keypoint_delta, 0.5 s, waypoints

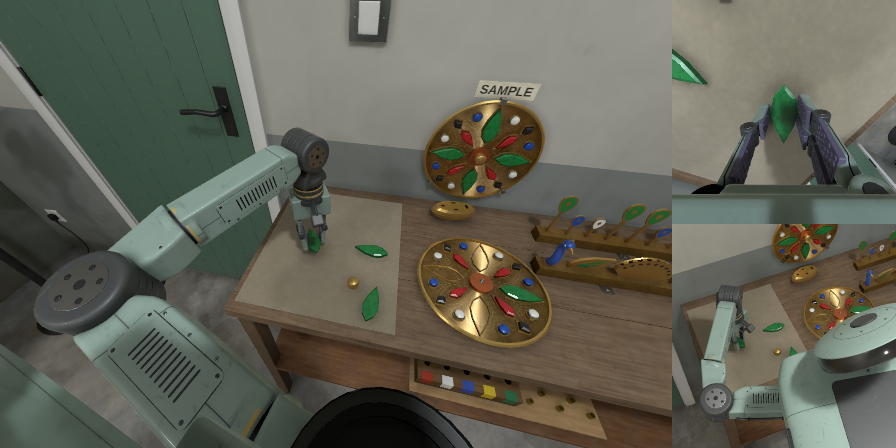R -59 480 441, 0 100 0, -96 0 -29, 34. Base. Camera 1307, 0 70 72, 100 0 0

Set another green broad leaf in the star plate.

R695490452479500518519499481 B500500500
